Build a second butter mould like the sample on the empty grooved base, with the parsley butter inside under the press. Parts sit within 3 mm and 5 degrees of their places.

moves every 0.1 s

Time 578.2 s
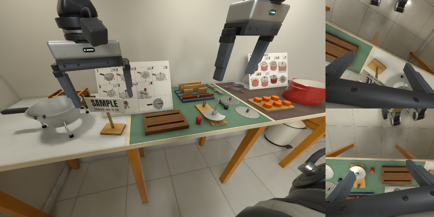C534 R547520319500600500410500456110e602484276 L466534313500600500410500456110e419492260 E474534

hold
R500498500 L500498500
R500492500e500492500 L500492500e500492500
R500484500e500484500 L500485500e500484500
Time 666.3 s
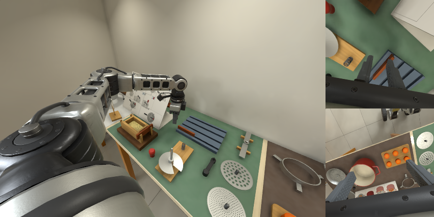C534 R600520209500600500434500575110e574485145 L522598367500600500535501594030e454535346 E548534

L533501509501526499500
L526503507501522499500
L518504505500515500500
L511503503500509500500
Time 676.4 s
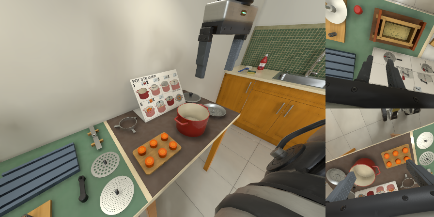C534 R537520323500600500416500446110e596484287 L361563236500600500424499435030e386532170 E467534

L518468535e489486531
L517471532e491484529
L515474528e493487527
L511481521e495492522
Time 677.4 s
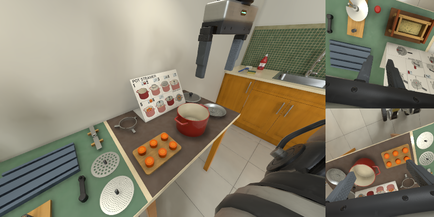C534 R537520323500600500416500446110e596484287 L369549251500600500424500435030e381524187 E467534

B494500509
B484500522
L500500498 B473499538
R500499497 L500499496 B463498551
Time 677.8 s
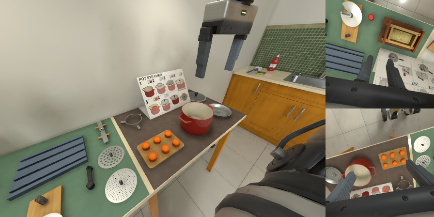C534 R537520323500600500416500446110e597484287 L369549251500600500424500435030e379524191 E467534

B456497562
B451497569
R500500500 L501500499 B449497573
B449497572
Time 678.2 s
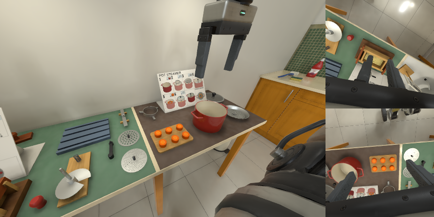C534 R536520323500600500416500446110e597484287 L369549251500600500424500435030e379525193 E467534

B452497569
B457497562
B464498552
L500500502 B473499538
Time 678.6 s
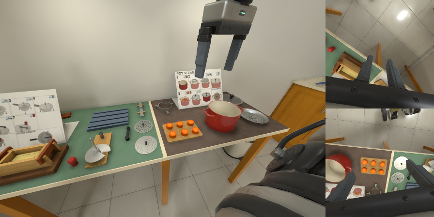C534 R536520323500600500416500446110e596484288 L369549251500600500424500435030e379525190 E467534

R500500501 B483500524
L500500503 B494500510
R501501502 B503500506
B509500512
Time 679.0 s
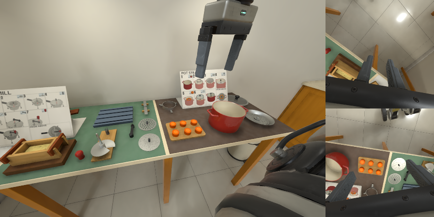C534 R537520323500600500416500446110e597484287 L369549251500600500424500435030e381524187 E467534

L499501501 B514500522
B519500531
R498500500 B524501540
L499500500 B528502548
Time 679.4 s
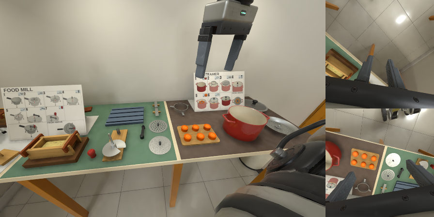C534 R537520323500600500416500446110e598484285 L369549251500600500424500435030e381524188 E467534

B533502555
B537502561
B541502567
L500501500 B544503572
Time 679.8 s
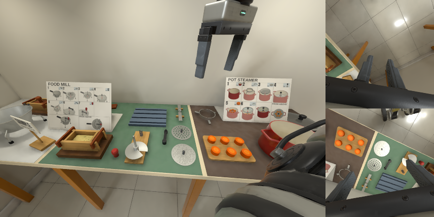C534 R536520323500600500416500446110e599484283 L369549251500600500424500435030e381524188 E467534

L499501499 B546503576
B548504579
R499500500 B549504581
B550504583
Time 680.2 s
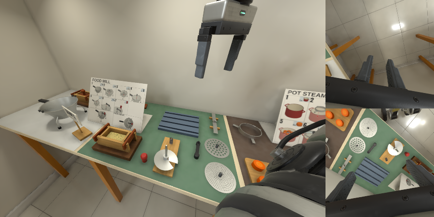C534 R536520323500600500416500446110e599484282 L369549251500600500424500435030e381525188 E467534

B551504584
B551504583
B549504581
B547503578
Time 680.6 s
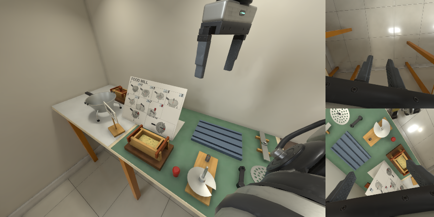C534 R536520323500600500416500446110e599484282 L369549251500600500424500435030e381525188 E467534

B545503574
B543503570
B540502565
B536502559
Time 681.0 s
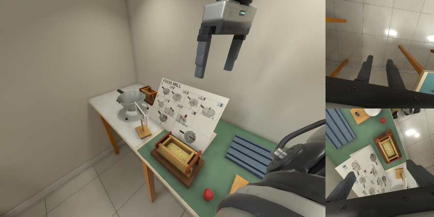C534 R536520323500600500416500446110e599484284 L369549251500600500424500435030e381525187 E467534

R501499499 B531501552
L501499500 B527501544
B522501536
R501500500 B517501528
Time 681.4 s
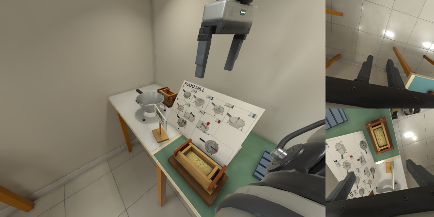C534 R537520323500600500416500446110e597484286 L369549251500600500424500435030e381524187 E467534

L500500500 B512500519
R502500499 B506500510
L501500501
hold
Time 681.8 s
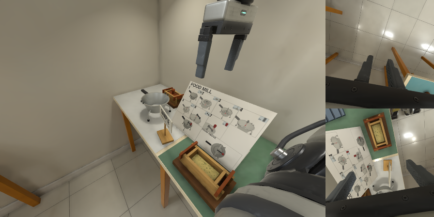C534 R537520323500600500416500446110e596484288 L369549251500600500424500436030e381524187 E467534

hold
hold
hold
R505502504500505500460
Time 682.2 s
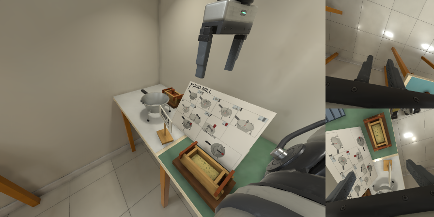C534 R537520323500600500415500447110e596484287 L369549251500600500424500435030e381524187 E467534

R511505508500510500460
R519508514500517500460
R525511519500523500485
R529513523500528500500
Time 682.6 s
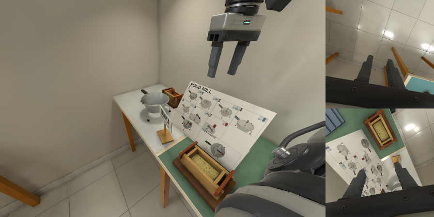C534 R546524330500600500404500472062e600488287 L369549251500600500424500435030e381524187 E467534

R532515525500530500500e509509496
R533515526500531500500
R533515526500531499500
R533515526500532499500
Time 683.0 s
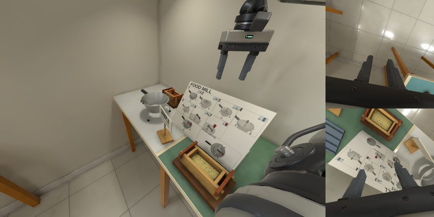C534 R560530341500600499402500518062e603492286 L369549251500600500424500435030e381524187 E467534

R534515526501532499500
R534515526501531499500
R533515525500531500500e499500503
R533516526500531500500
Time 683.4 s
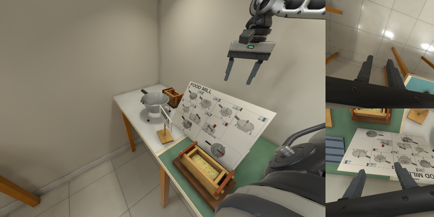C534 R574537352499600499421500561062e604493287 L369549251500600500424500435030e381524187 E467534

R533517526501531499500
R533520526500531499500
R533523526500531500500
R533527526501531500500
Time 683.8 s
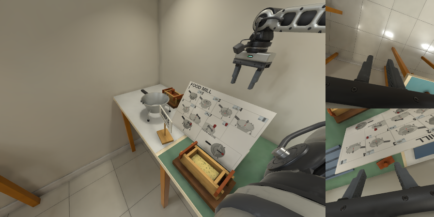C534 R589546363499600499457500590062e603496292 L369549251500600500424500435030e381524187 E467534

R533531525501531499500
R532535524500530499500
R529539523500527500500
R525544521501524500500
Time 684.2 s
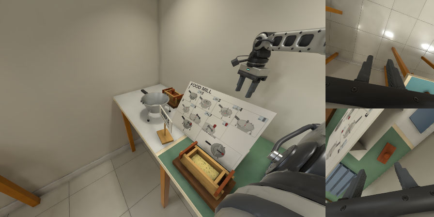C534 R602562373500600499498501600062e602502300 L369549251500600500424500435030e381524187 E467534

R521547518501521500500
R517550514500516499500
R512551511500511499500
R507550507501507500500
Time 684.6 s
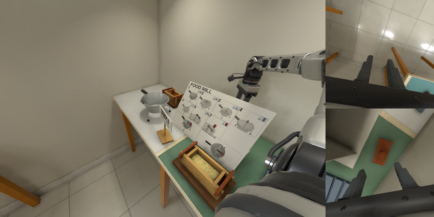C534 R609583378500600499520501598062e602513307 L369549251500600500424500435030e381524187 E467534

R504545504501504500500
R501534502
R500523501
R499511500
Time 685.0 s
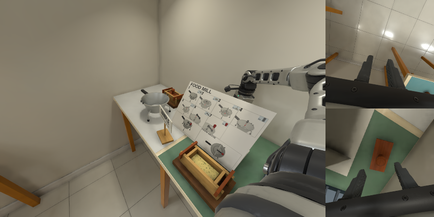C534 R610596379501600499523500597062e602520310 L369549251500600500424500435030e381524187 E467534

hold
hold
R500500500
R500501500
R502507500
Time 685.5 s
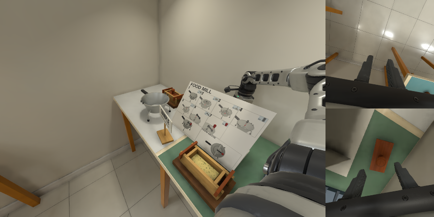C534 R610597379500600500522500597062e602521310 L369549251500600500424500435030e381524187 E467534

R503514500
R505522500
R505528501
R503528500
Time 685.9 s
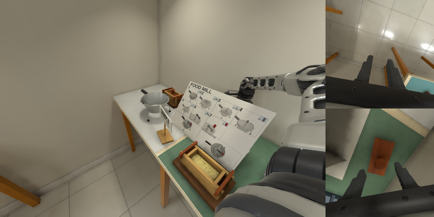C534 R611605379500600500522500597062e600524312 L369549251500600500424500435030e381524187 E467534

R501525500
R500520501501500501500
R500516501
R500509500
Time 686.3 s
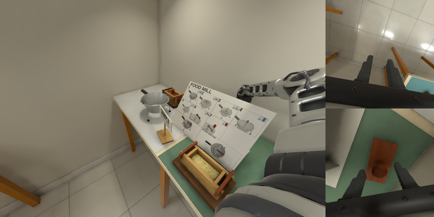C534 R612614379500600500522500597062e598528315 L369549251500600500424500435030e381524187 E467534

R500503500
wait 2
R500500500500500500460
R500500500500500500460
R500500500500500500460
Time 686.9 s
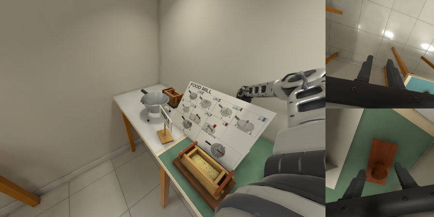C534 R612615379500600500522500597062e598528315 L369549251500600500424500435030e381524187 E467534

hold
R500500500500500500460
R500500500500500500469
R500498500
